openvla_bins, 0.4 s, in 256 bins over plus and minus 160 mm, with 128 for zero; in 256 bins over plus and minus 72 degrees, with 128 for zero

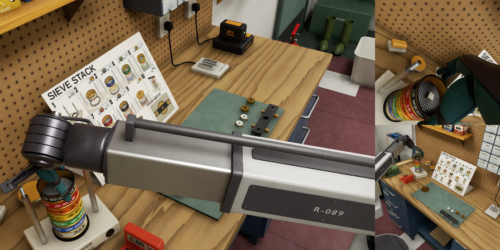R -283 120 773, 11 70 70, -66 -48 58, 92, tips 15 -6 122, 24 100 120, 6 101 123, -9 30 73, -18 31 66. Base. Camera 794, 0 -77 -64

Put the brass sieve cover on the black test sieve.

128 104 108 128 128 128 255 128 128 128 128 128 128 128 128 128 128 129 131 128 129 129 128 128 128
